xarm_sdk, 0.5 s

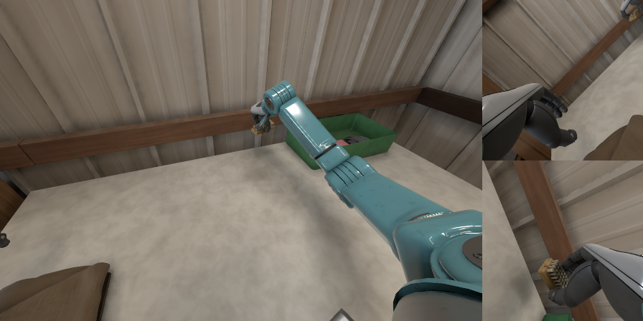R 677 -465 166, 16 -40 -90, 99 2 16, 31, tips 15 22 124, 21 68 125, 4 68 125. L 522 243 176, 38 -14 -91, -86 31 -41, 37, tips 15 -21 124, 21 -73 125, 4 -73 125. Base. Head -32 38. Camera 168 -46 509, 67 -42 -62, -53 -85 0
right.set_servo_cartesian([677.3, -465.0, 166.3, 169.7, 23.7, 87.2])
right.set_gripper_position(273)
right.move_thumb(15.1, 22.3, 124.4)
right.move_index(20.9, 67.8, 125.3)
right.move_middle(4.1, 68.5, 125.4)
left.set_servo_cartesian([521.6, 243.4, 176.2, -155.8, -0.2, -109.9])
left.set_gripper_position(331)
left.move_thumb(14.6, -20.5, 124.1)
left.move_index(21.0, -72.9, 125.3)
left.move_middle(3.7, -72.8, 125.2)
base.move(0.0, 0.0, 0.0)
head.move(-32.0, 38.0)

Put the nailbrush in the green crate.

right.set_servo_cartesian([681.3, -515.8, 166.5, 169.2, 23.5, 72.7])
right.set_gripper_position(142)
right.move_thumb(16.2, 40.7, 119.9)
right.move_index(20.5, 55.8, 122.2)
right.move_middle(4.2, 61.7, 123.3)
left.set_gripper_position(333)
left.move_thumb(14.7, -20.3, 124.1)
left.move_index(21.0, -73.0, 125.2)
left.move_middle(3.8, -72.9, 125.1)
base.move(0.0, -0.1, 0.0)
head.move(-31.9, 38.0)
